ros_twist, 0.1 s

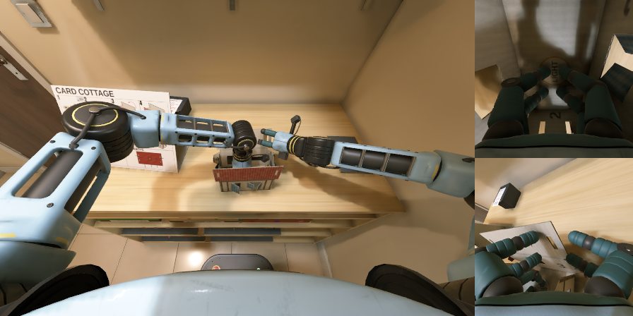R 540 -113 110, 70 47 -54, 17 -85 -51, 35, tips 19 -26 110, 19 26 110, -19 25 110, -19 -26 110. L 431 -17 16, 0 0 -100, -100 -2 0, 11, tips 19 14 130, 19 -12 130, -19 -16 130, -19 12 130. Base. Head 0 54. Camera 124 -2 556, 59 0 -81, 0 -100 0

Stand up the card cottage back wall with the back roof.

right_twist: {linear: {x: 0.021, y: -0.090, z: 0.004}, angular: {x: -0.01, y: 0.15, z: -0.02}}
right_gripper: {position: 0.035}
right_thumb: {thumb_x: 0.000, thumb_y: 0.000, thumb_z: 0.000}
right_index: {index_x: 0.000, index_y: 0.000, index_z: 0.000}
right_middle: {middle_x: 0.000, middle_y: 0.000, middle_z: 0.000}
right_ring: {ring_x: 0.000, ring_y: 0.000, ring_z: 0.000}
left_twist: {linear: {x: 0.000, y: 0.000, z: 0.000}, angular: {x: 0.00, y: 0.00, z: 0.00}}
left_gripper: {position: 0.011}
left_thumb: {thumb_x: -0.005, thumb_y: -0.022, thumb_z: 0.001}
left_index: {index_x: 0.000, index_y: 0.000, index_z: 0.000}
left_middle: {middle_x: 0.000, middle_y: 0.044, middle_z: 0.001}
left_ring: {ring_x: 0.000, ring_y: 0.000, ring_z: 0.000}
cmd_vel: {linear: {x: 0.000, y: 0.000}, angular: {z: 0.00}}
head: {pan: 0.00, tilt: 0.00}
